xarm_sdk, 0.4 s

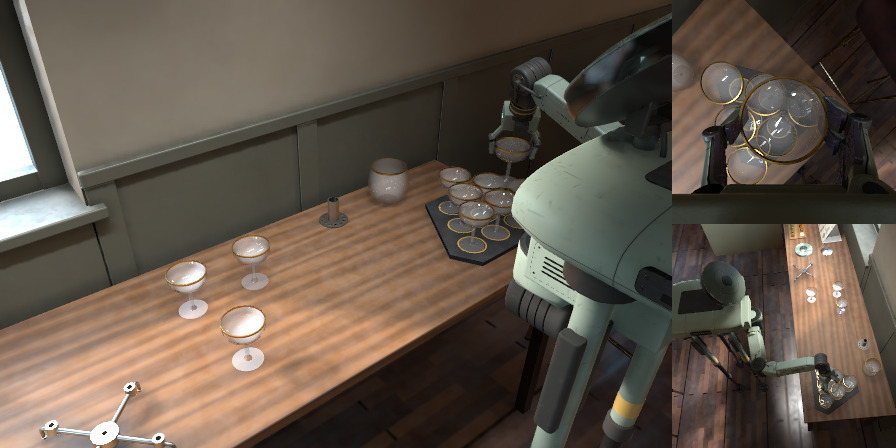R 676 -472 242, 26 -28 -92, -72 -70 0, 89. Base. Camera -139 703 900, 68 -50 -55, -60 -80 -1
arm.set_servo_cartesian([676.3, -472.1, 241.8, 179.7, -22.5, -45.8])
arm.set_gripper_position(628)
base.move(0.0, 0.0, 0.0)

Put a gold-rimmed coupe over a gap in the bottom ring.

arm.set_servo_cartesian([675.6, -471.7, 224.0, 179.8, -22.5, -45.8])
arm.set_gripper_position(574)
base.move(-0.1, -0.2, 0.0)
